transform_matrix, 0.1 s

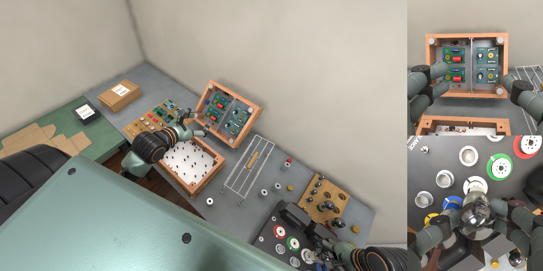R 271 -353 983, 1 1 -100, 82 57 2, 30, tips 0 -24 144, 12 23 146, -12 24 146. L 471 219 1193, 90 -20 -38, -25 -96 -10, 59, tips 0 39 146, 12 -37 147, -12 -37 147. Base. Camera 115 30 1681, 51 24 -83, 43 -90 0
right matrix: -0.568 0.823 0.013 0.271 0.823 0.567 0.013 -0.353 0.004 0.018 -1.000 0.983; gripper: 0.030; thumb: 0.000 -0.024 0.144; index: 0.012 0.023 0.146; middle: -0.012 0.024 0.146
left matrix: 0.344 -0.250 0.905 0.471 -0.186 -0.963 -0.195 0.219 0.920 -0.101 -0.378 1.193; gripper: 0.059; thumb: 0.000 0.039 0.146; index: 0.012 -0.037 0.147; middle: -0.012 -0.037 0.147
base: 0.000 0.000 0.000

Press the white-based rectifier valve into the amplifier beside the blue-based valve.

right matrix: -0.570 0.821 0.012 0.271 0.821 0.570 0.013 -0.353 0.004 0.017 -1.000 0.980; gripper: 0.016; thumb: 0.000 0.014 0.124; index: 0.012 -0.010 0.130; middle: -0.012 -0.009 0.131
left matrix: 0.345 -0.250 0.905 0.471 -0.187 -0.963 -0.195 0.219 0.920 -0.102 -0.379 1.193; index: 0.012 -0.038 0.147; middle: -0.012 -0.038 0.147
